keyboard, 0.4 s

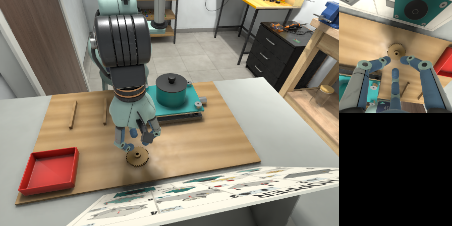R -63 384 285, 0 100 0, -100 0 9, 26, tips 0 -21 147, 18 11 147, -18 10 147. Base. Camera 470, 3 71 71, 100 -5 0

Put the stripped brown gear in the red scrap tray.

> a1 f25 s1
